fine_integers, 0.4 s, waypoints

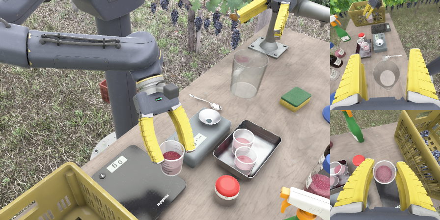R 686 -438 1061, 66 -31 -68, -43 -90 0, 55. L 608 72 1140, -11 -89 -45, -99 11 2, 110. Camera 946 -769 1595, -47 55 -69, 77 64 -1
68626,-43802,106114,26648,-6105,11552,5485,60758,7230,113961,14424,-15984,8730,11012

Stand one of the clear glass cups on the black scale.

66121,-50551,103389,24730,-9616,10626,5236,60760,7250,113956,14427,-15983,8731,11015
